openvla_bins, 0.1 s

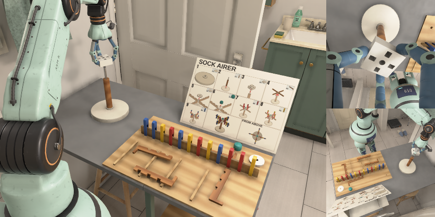R -257 -215 1131, 1 84 54, 57 44 -69, 57, tips 0 -31 145, 33 19 146, -35 19 146. Base. Camera 1540, 0 -83 -55

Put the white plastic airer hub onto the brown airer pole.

128 129 129 128 128 128 75 128 128 128 128 128 128 128 128 128 128 128 128
